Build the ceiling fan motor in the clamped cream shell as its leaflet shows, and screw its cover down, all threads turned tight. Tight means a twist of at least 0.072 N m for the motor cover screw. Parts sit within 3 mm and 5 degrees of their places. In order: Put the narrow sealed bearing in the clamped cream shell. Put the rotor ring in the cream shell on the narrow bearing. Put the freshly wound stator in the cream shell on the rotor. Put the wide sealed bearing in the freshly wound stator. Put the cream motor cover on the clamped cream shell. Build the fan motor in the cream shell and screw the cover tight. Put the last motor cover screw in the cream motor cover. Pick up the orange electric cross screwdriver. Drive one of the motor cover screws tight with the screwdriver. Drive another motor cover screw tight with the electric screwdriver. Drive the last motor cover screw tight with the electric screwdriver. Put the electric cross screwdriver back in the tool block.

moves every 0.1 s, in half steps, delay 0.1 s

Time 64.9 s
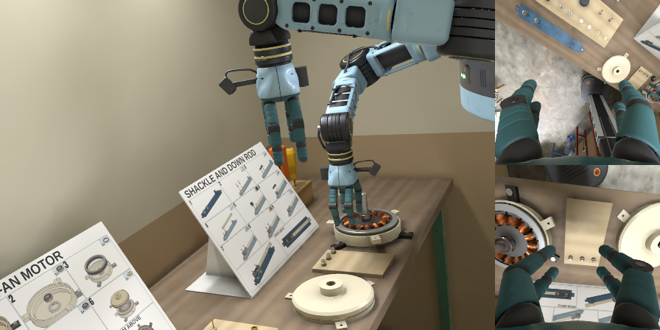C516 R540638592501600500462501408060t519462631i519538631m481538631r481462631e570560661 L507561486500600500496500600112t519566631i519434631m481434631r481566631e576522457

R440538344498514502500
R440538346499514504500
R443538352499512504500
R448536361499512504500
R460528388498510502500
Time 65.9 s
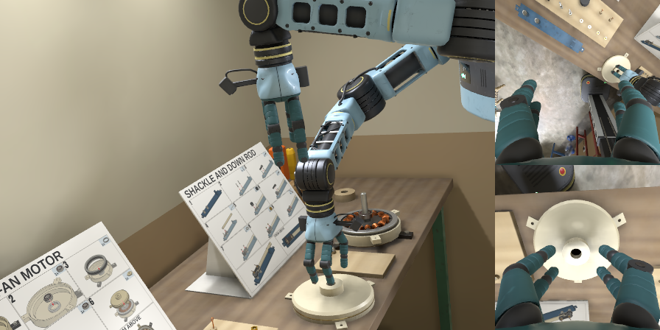C516 R522649548501600500450501413060t519462631i519538631m481538631r481462631e560571610 L507561486500600500497500600112t519566631i519434631m481434631r481566631e576522457

hold
hold
hold
hold
hold
hold
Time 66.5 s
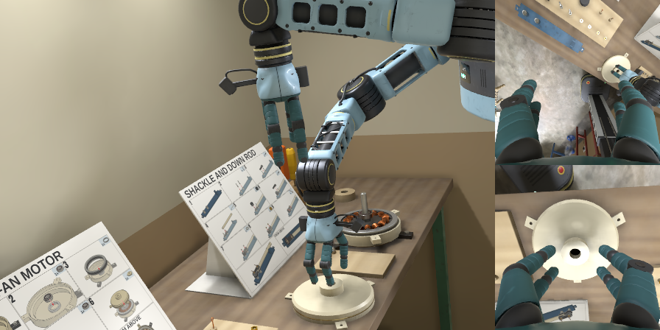C516 R521649548500600500450500414060t519462631i519538631m481538631r481462631e560571610 L507561486500600500496500600112t519566631i519434631m481434631r481566631e576522457

hold
R501510506t500503500i500496500m500496500r500504500
R501522510498500500500t500513498i500481497m500481497r500519497
R501538510t500505500i500492500m500492500r500508500
R503544508t500517497i500476494m500476494r500524494
R503542506t500496501i500507501m500507501r500493501
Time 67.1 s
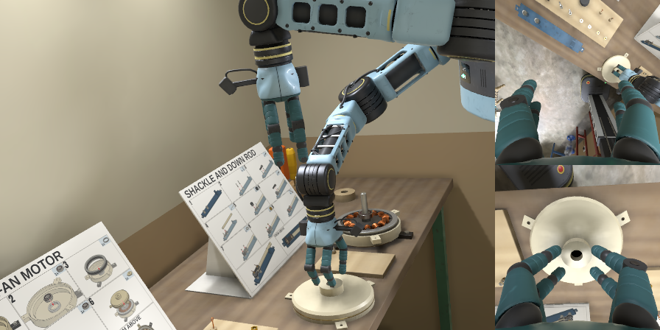C516 R521653549500600500450500413041t519470630i519527630m481527630r481473630e560572610 L507561486500600500496500600112t519566631i519434631m481434631r481566631e576522457

R502532504
R502524504t500490502i500515503m500515503r500486503
Ri500512502m500510501r500489502
Rt500499500i500504500m500503500r500497500
Ri500501500
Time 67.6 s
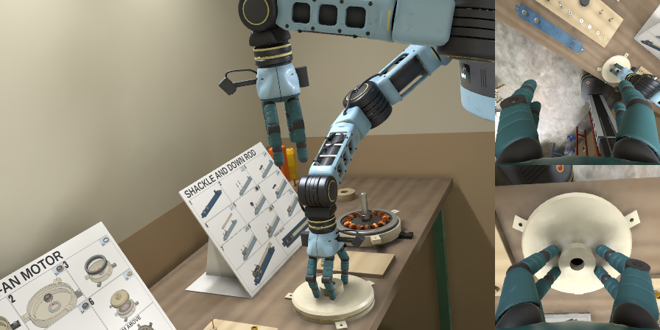C516 R521659549500600499450500413053t519466631i519535631m481534631r481465631e562575607 L507561486500600500496500600112t519566631i519434631m481434631r481566631e576522457

Rt500501500i500498500m500498500r500502500
Rt500506499i500491499m500491499r500509499
Rt500501500i500499500m500499500r500501500
Rt500505500i500495500m500495500r500505500
Rt500505500i500496500m500496500r500504500
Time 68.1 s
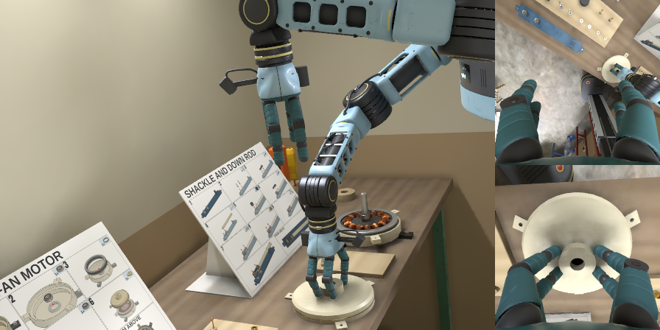C516 R521659549500600499450499413046t519469631i519531631m481530631r481469631e562575608 L507561486500600500496500600112t519566631i519434631m481434631r481566631e576522457

Rt500508499i500487498m500488498r500512498
Rt500500501i500496500m500496500r500504500
Rt500499500i500501500m500500501r500499500
Rt500512497i500483496m500485496r500516496
Rt500524492i500467487m500468487r500532487
Rt500530487i500457477m500459477r500542477
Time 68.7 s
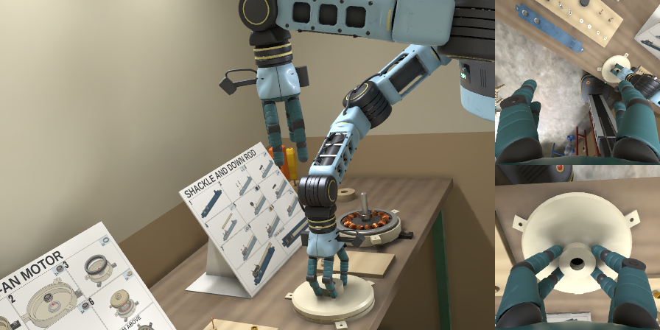C516 R521659549500600499450499414038t519473631i519527631m481525631r481474631e562575607 L507561486500600500497500600112t519566631i519434631m481434631r481566631e576522457

Rr500540478
Rm500461478
Rt499527489
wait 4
R504494503
hold
hold
hold
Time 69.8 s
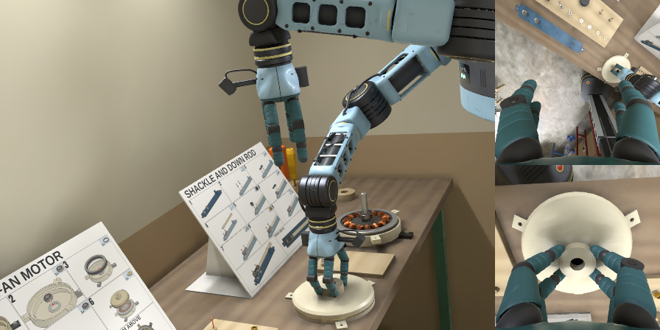C516 R521659549500600499450499414033t520476630i519525631m481523630r481477630e562575608 L507561486500600500496500600112t519566631i519434631m481434631r481566631e576522457

hold
R505478507e489486509
R508460517
R517442540
R527432567
R538426594
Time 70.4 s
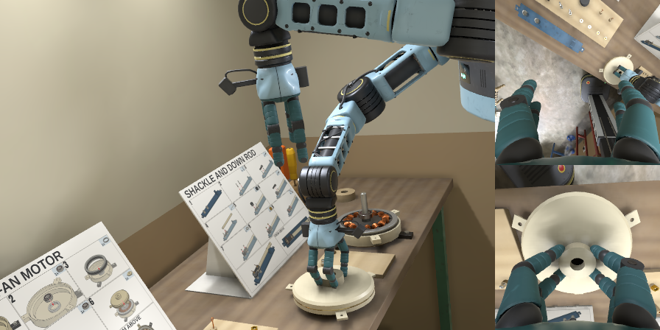C516 R523653552499600499450499414033t520476630i519525631m481523630r481477630e560572613 L507561486500600500496500600112t519566631i519434631m481434631r481566631e576522457

R546424613
R552426623e508460640
R554426626e521458638
R554428628e533454633
R554428628e544454627
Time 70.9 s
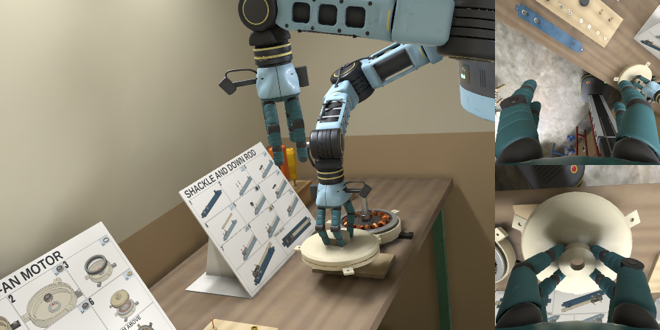C516 R532639574499600499450498413033t520476630i519525631m481523630r481477630e560565640 L507561486500600500496500600112t519566631i519434631m481434631r481566631e576522457

R554428628e556452622
R554430628e567454615
R554436626e578454609
R554448626t498526489i501459477m501462478r501539479
R555464630i501459477m501462478r501539479
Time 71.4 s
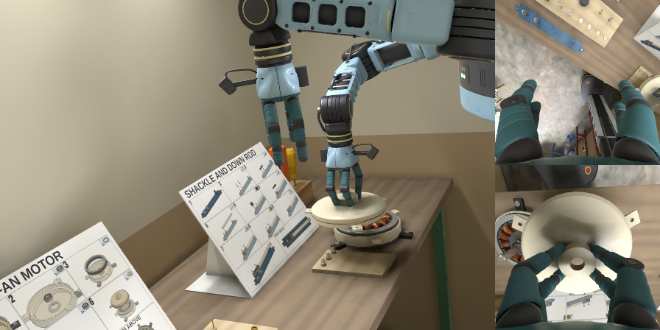C516 R543625601499600499450498414033t520476630i519525631m481523630r481477630e576554670 L507561487500600500496500600112t519566631i519434631m481434631r481566631e576522457

R557482634i501459477m501462478r501539479
R557496636502498498500i501459477m501461478r501538479
R557504630i501459477m501461478r501538479
R548506607i501459477m501461478r501538479
R536508580i501459477m501461478r501539479
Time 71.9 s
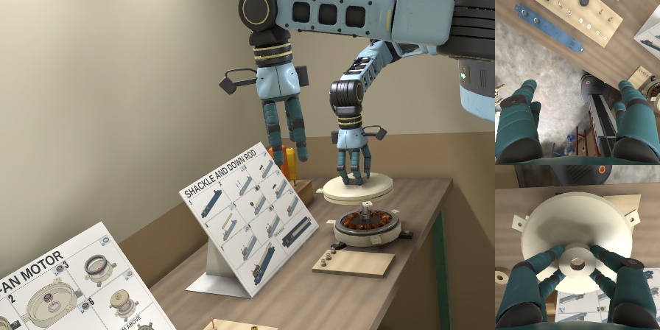C516 R553624624499600499451498413033t520475630i519525631m481523630r481477630e596549683 L507561487500600500496500600112t519566631i519434631m481434631r481566631e576522457

R522504548i501459477m501461478r501539479
Ri501459477m502461478r502539479
Ri502459477m502461478r502538479
R504496501i502459477m502461478r502538479
Ri502459476m502461478r502538479
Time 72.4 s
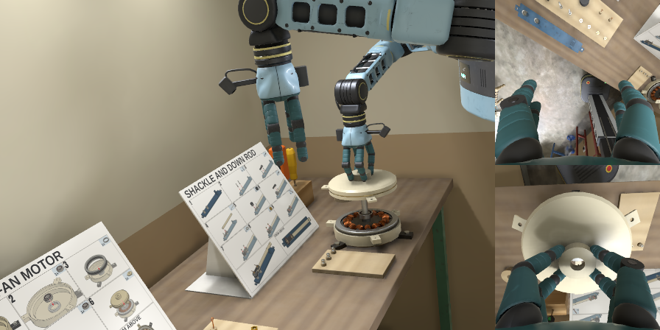C516 R557625632500600499451499413033t520475630i519525631m481523630r481477630e606546686 L507561487500600500496500600112t519566631i519434631m481434631r481566631e576522457

Ri502459476m502461478r502539479
Ri502459477m502461478r502539479
Ri502459477m502461478r502539479
Ri502459477m502461478r502539479
Ri502459477m502461478r502539479
Ri502459477m502461478r502539479
R502504498i502459477m502461478r502539479
R502518498i502459477m502461478r502539479
R501534496i502459477m502461478r502539479
R500550496i502459477m502461478r502539479
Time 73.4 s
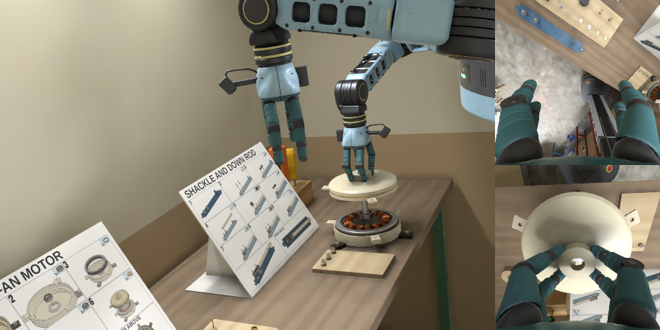C516 R557626632500600499451499413033t520475630i519525630m481523630r481477630e606546686 L507561487500600500497500600112t519566631i519434631m481434631r481566631e576522457

R501558496i502459477m502461478r502539479
R501564496t498526490i502459477m502461478r502539479
R504564498i502459477m502461478r502539479
R502566498i502459477m502461478r502539479
R504560500i502459477m502461478r502539479
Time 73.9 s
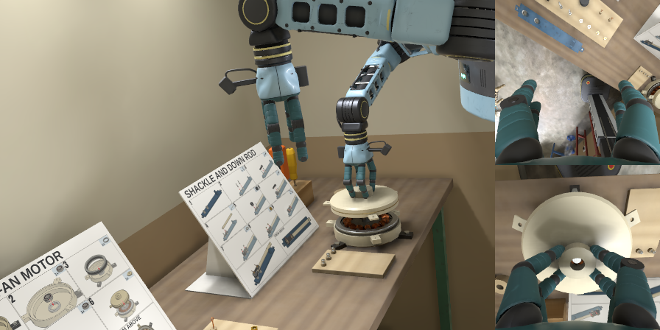C516 R556638632500600499451500413033t519475630i519525630m481523630r481477630e602550685 L507561487500600500497500600112t519566631i519434631m481434631r481566631e576522457

R504548500i502459477m502461478r502539479
R504534500i502459477m502461478r502539479e483508492
R502522500i502459477m502461478r502539479
R502514498i502459477m502461478r502539479
R502512498i502459477m502461478r502539479
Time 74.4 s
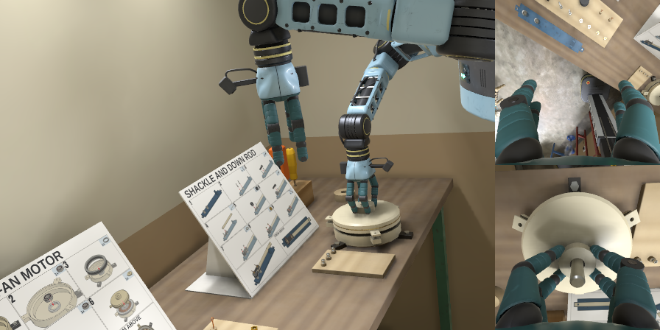C516 R557648632500600499451500413033t519475630i519525630m481523630r481477630e598554683 L507561487500600500496500600112t519566631i519434631m481434631r481566631e576522457

R502510498i502459477m502461478r502539479
Ri502459477m502461478r502539479
Ri502459477m502462478r502539479
Ri502459477m502461478r502539479
R502500498500502500500i502459477m502461478r502539479
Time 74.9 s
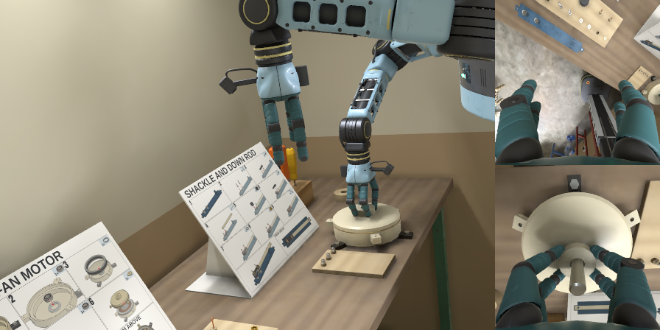C516 R556650632500600499451499413033t519475630i519525630m481523630r481477630e597554682 L507561487500600500497500600112t519566631i519434631m481434631r481566631e576522457

Ri502459477m502461478r502539479
Ri502459477m502462478r502539479
R502500498500500500500i502459477m502462478r502539479
R502502498t499522492i502465483m502468484r502532484
Rt500508498i501486496m501487496r501513496
Rt500499500i500501500m500501500r500499500
Rt500497500i500503500m500503500r500497500
Rt500496500i500505500m500505500r500496500
Rt499487500i500513500m500516500r500486500
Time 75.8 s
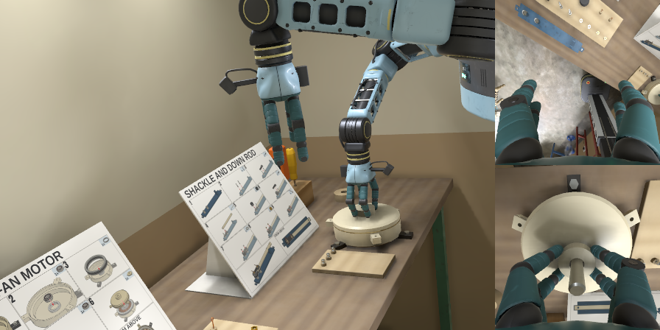C516 R556650632500600499450500413038t520472630i519527631m481524630r481474630e597554682 L507561487500600500496500600112t519566631i519434631m481434631r481566631e576522457

Rt499486500i500513500m500518500r500484500
Rt499486500i500509500m500512500r500484500
Rt499496500m500504500r500488500
Rt500502501r500492501
Rr500500501
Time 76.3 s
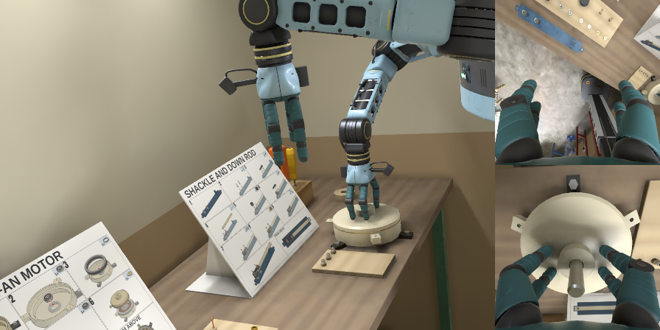C516 R556650632500600499450500413066t518457630i519539631m481540631r481458630e597554682 L507561486500600500496500600112t519566631i519434631m481434631r481566631e576522457

Ri500498501m500497501r500503501
Rt500509500i500488500m500487500r500516500
Rt500516498i500477496m500477496r500525497
Rt500518497i500475495m500475495r500529495
Rt500508499i500489498m500489498r500517497
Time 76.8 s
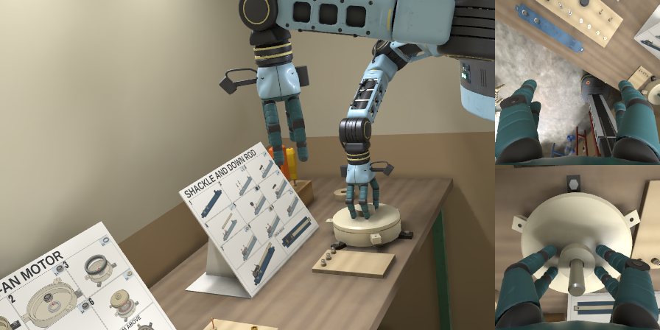C516 R556650632500600500450500413048t519466631i519530631m481530631r481465631e597554682 L507561487500600500496500600112t519566631i519434631m481434631r481566631e576522457

Rt500489501i500517502m500517502r500487501
Rt500486502i500520502m500521502r500484502
Rt500486501i500521501m500522501r500483501
Rt500491500i500515499m500509500r500487500
Rt500498500i500501500m500500499r500491500
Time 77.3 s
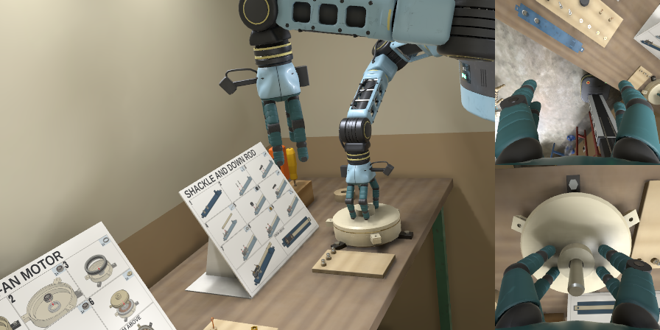C516 R556650632500600500450500413065t519459631i519540632m481540631r481462631e597554682 L507561486500600500497500600112t519566631i519434631m481434631r481566631e576522457

R502486502t500502500i500496500m500496500
R502464500t500504500i500493500r500499500
R502434500t500504500r500505500
R502406500r500507500
R497402494
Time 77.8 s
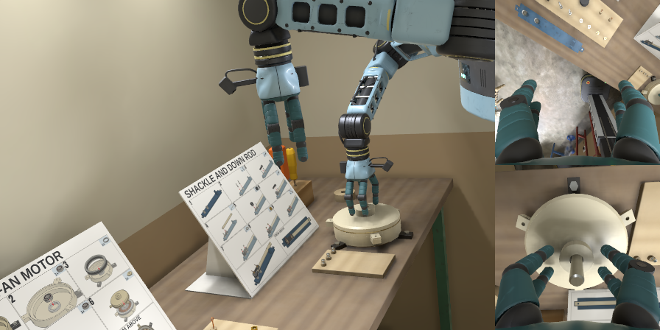C516 R556646632500600499450499413064t519460631i519540631m481540631r481455631e599553683 L507561487500600500497500600112t519566631i519434631m481434631r481566631e576522457

R491416489
R472444473
R450470456
R430498442500498500500
R421524435
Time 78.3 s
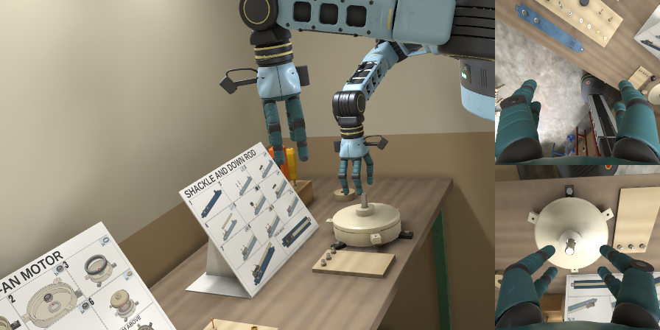C516 R553631629500600499450499413062t519461631i519539631m481539631r481460631e599550684 L508561487500600500496500600112t519566631i519434631m481434631r481566631e576522457

R417552430500498500500e397536434
R414576426500498502500e397546420
R414594426500496502500
R419604430
R434596442
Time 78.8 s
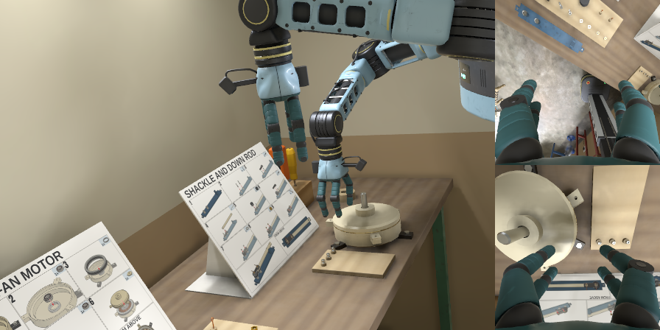C516 R535642615501600500451500413062t519461631i519539631m481539631r481460631e579558671 L507561487500600500497500600112t519566631i519434631m481434631r481566631e576522457

R452580458
R473554475
R486530488500500504500
hold
hold
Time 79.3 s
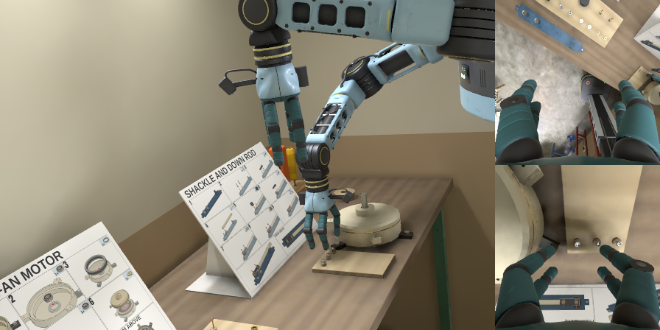C516 R525656607501600500452500412062t519461631i519539631m481539631r481460631e570566658 L507561486500600500496500600112t519566631i519434631m481434631r481566631e576522457

hold
hold
hold
hold
R502500500
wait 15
R504510503
R507520505500498500500
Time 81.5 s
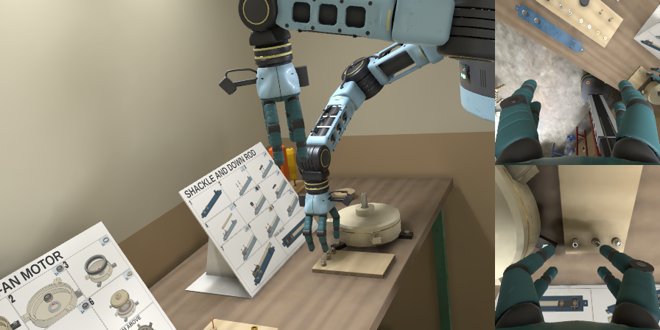C516 R525657607500600500452500412062t519461631i519539631m481539631r481460631e570567658 L507561486500600500496500600112t519566631i519434631m481434631r481566631e576522457

R507526505
R504526503
hold
R504512501
hold
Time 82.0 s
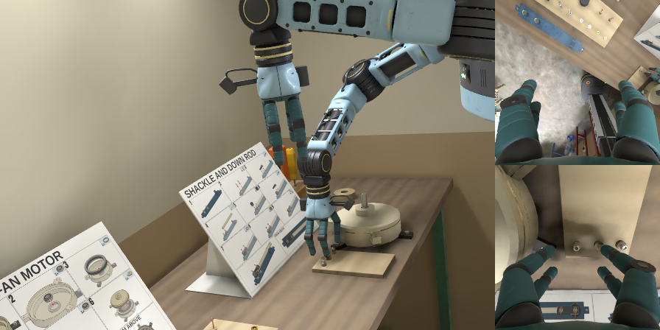C516 R525661607500600499453499412064t519461631i519541630m481539631r481460631e571568657 L508561486500600500496500600112t519566631i519434631m481434631r481566631e576522457

Ri500497501
hold
Ri500496502
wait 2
Ri500495502
hold
Ri500495501
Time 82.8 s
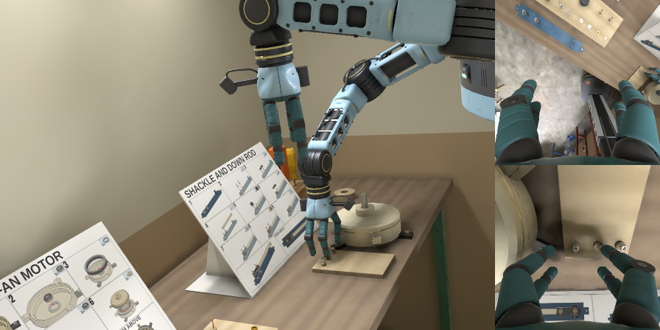C516 R525661607499600498453498412063t519461631i519540631m481539631r481460631e571568657 L508561486500600500496500600112t519566631i519434631m481434631r481566631e576522457

Ri500494501
hold
hold
Ri500494501
hold
hold
R505514507506500497500i500494501
R505518507i500493501
R507520507508500497500
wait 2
R505518509
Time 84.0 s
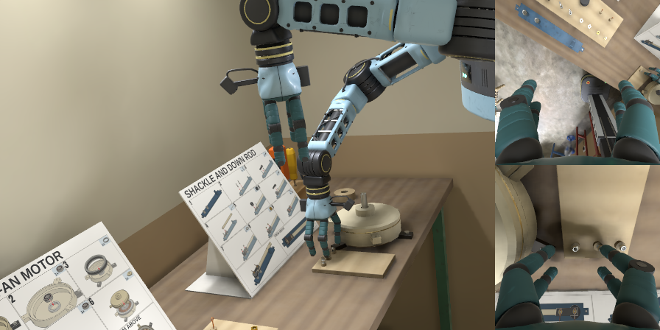C516 R525661607500600498453499412063t519461631i519540631m481539631r481460631e571569657 L508561486500600500496500600112t519566631i519434631m481434631r481566631e576522457

Ri500492501
hold
Rt500503500i500491501m500496500r500504500
Rt500512500i500486501m500488500r500512500
Rt500512500i500487501m500488500r500512500
Rt500512500m500488500r500512500
Rt500512500m500488500r500512500
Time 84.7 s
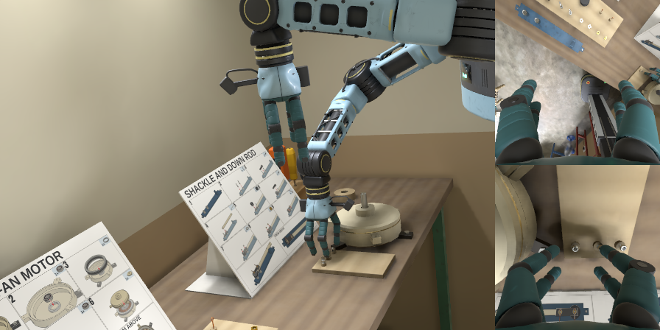C516 R525661607500600498453498412053t519470631i519539631m481531631r481468631e571569657 L508561486500600500496500600112t519566631i519434631m481434631r481566631e576522457

Rt500513500i500487501m500488500r500512500
Rt500513500i500499501m500488500r500513500
Rt500506500m500490500r500508500
Rt500504500m500494500r500506500
Rt500502499i500496501m500498499r500502499
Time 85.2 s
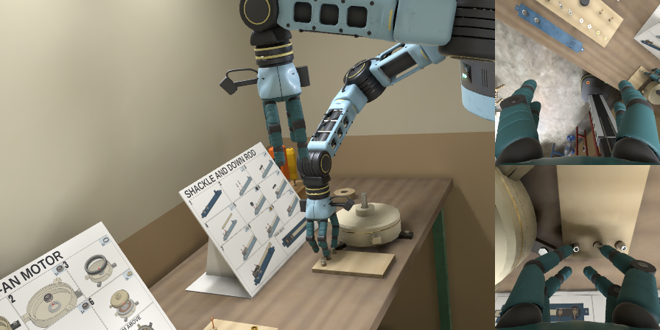C516 R525661607500600498453499412038t519487631i519541630m481515631r481485631e571569657 L508561486500600500496500600112t519566631i519434631m481434631r481566631e576522457

Ri500493501r500501499
hold
hold
hold
hold
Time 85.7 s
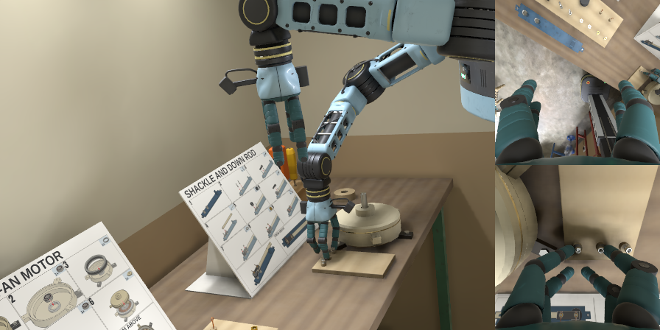C516 R526662607501600500453500412039t519488631i519544631m481513630r481487630e570569656 L507561486500600500497500600112t519566631i519434631m481434631r481566631e576522457

hold
R504488503
R505470505
R504454514
R501444526
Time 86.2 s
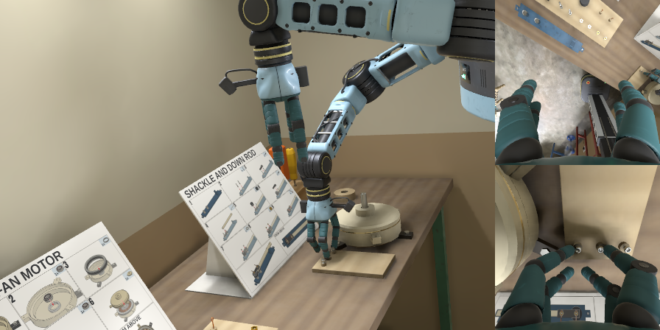C516 R526661607501600501453501412039t519489631i519544631m481513630r481487630e570569657 L507561486500600500496500600112t519566631i519434631m481434631r481566631e576522457

R498446547
R491454572e519464542
R482470595t500500501i500495500m500498501r500502501
R478484612i500488500
R485496619i500488500
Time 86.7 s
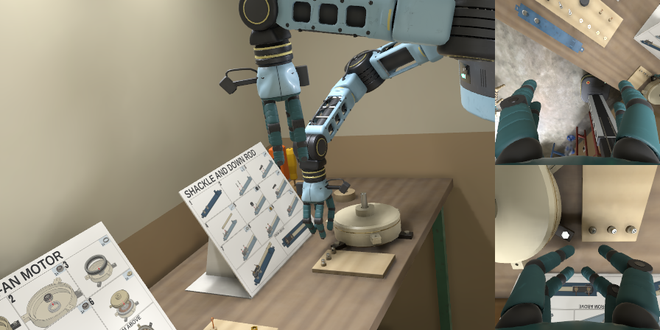C516 R525651618501600501453502412032t519489631i519537631m481513630r481487631e574562665 L507561486500600500497500600112t519566631i519434631m481434631r481566631e576522457

R497504619i500488500
R515508605i500488500
R519506572i500488500
Ri500488500
Ri500497500
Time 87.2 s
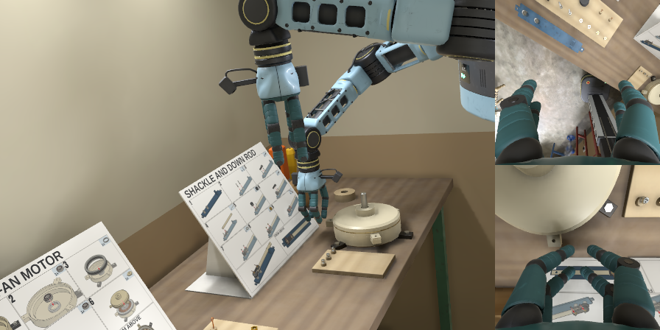C516 R524652639501600501453501412015t519489631i519520631m481511631r481489631e582559673 L507561487500600500496500600112t519566631i519434631m481434631r481566631e576522457

Ri500495500
R502500500
R502498500
hold
hold
